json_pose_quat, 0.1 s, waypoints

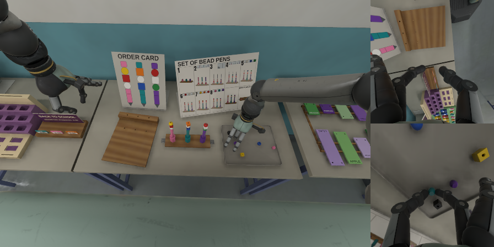R 521 -252 26, -2 0 -100, -86 50 1, 12, tips 0 -17 145, 23 94 136, 0 13 147, -23 97 134. L 446 377 334, 0 -1 -100, -95 30 0, 27, tips 0 23 144, 23 -100 131, 0 -22 146, -23 -102 129. Base. Head 2 59. Camera 124 3 766, 52 2 -86, 4 -100 0
{"right": {"position": [0.521, -0.252, 0.026], "rotation": [0.008, 0.499, -0.867, -0.002], "gripper": 0.012, "thumb": [0.000, -0.017, 0.145], "index": [0.023, 0.094, 0.136], "middle": [0.000, 0.013, 0.147], "ring": [-0.023, 0.097, 0.134]}, "left": {"position": [0.446, 0.377, 0.334], "rotation": [0.002, 0.592, -0.806, 0.004], "gripper": 0.027, "thumb": [0.000, 0.023, 0.144], "index": [0.023, -0.100, 0.131], "middle": [0.000, -0.022, 0.146], "ring": [-0.023, -0.102, 0.129]}, "base": [0.000, 0.000, 0.000], "head": [0.035, 1.023]}

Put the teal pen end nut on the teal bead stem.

{"right": {"position": [0.522, -0.242, 0.071], "rotation": [0.008, 0.576, -0.817, -0.001], "gripper": 0.000, "thumb": [0.000, -0.013, 0.144], "index": [0.023, 0.092, 0.137], "middle": [0.000, 0.007, 0.145], "ring": [-0.023, 0.091, 0.138]}, "left": {"rotation": [0.004, 0.592, -0.806, 0.007], "index": [0.023, -0.102, 0.130]}, "head": [0.025, 1.018]}
